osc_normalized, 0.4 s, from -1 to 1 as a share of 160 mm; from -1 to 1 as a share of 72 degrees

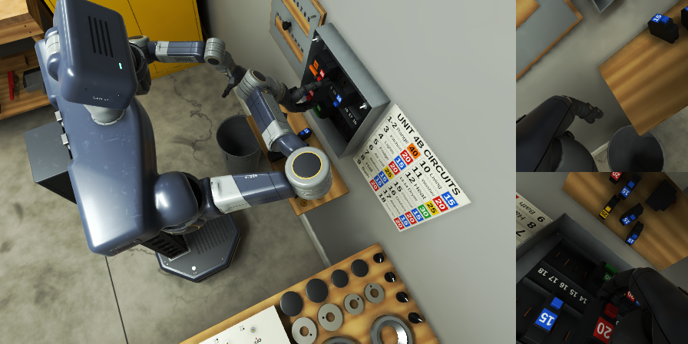R 575 -17 1260, 100 -4 0, 0 -1 -100, 68, tips 15 5 124, 23 88 125, 6 88 125, -10 43 56, -21 41 51. L 431 259 1027, -21 0 -98, -98 3 21, 96, tips 15 12 123, 23 -104 125, 6 -106 125, -10 -40 66, -22 -39 59. Base. Camera 141 -443 1989, 20 34 -92, 90 -44 3

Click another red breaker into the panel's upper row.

[0.242, -0.013, 0.000, -0.018, 0.008, -0.008, -0.10, 0.000, 0.000, 0.000, 0.000, 0.000, 0.000, 0.000, 0.000, 0.000, 0.000, 0.000, 0.000, 0.000, 0.000, 0.000, 0.000, 0.000, 0.000, 0.000, 0.000, 0.000, -1.00, 0.000, 0.000, 0.000, 0.000, 0.000, 0.000, 0.000, 0.000, 0.000, 0.000, 0.000, 0.000, 0.000, 0.000, 0.000, 0.000, 0.000, 0.000]
